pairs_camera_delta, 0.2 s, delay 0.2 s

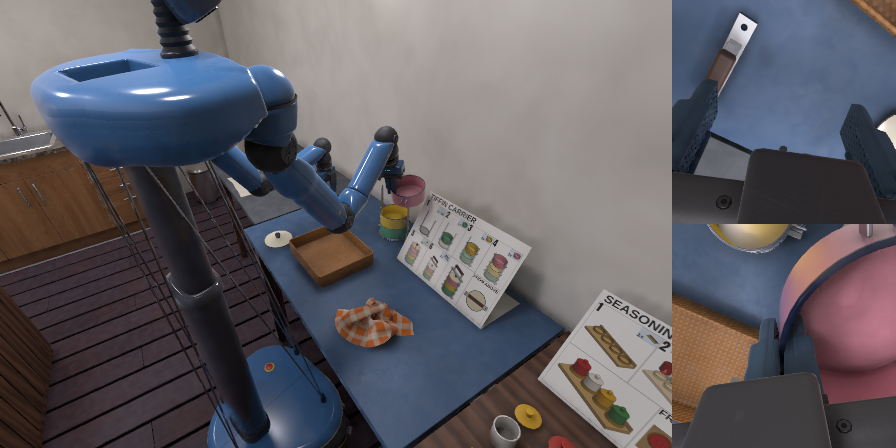R 209 -128 1286, 20 69 69, 91 12 -39, 7. L -43 -138 1560, 6 82 57, -60 49 -64, 94. Base. Camera 1749, -6 -82 -57

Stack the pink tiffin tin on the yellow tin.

R: position x=-10 y=-34 z=+50 rotation rx=-10.7 ry=-28.6 rz=-20.5 grip=-6 | L: position x=+0 y=+0 z=+0 | base forward=+0 left=+0 turn_left=+0.0
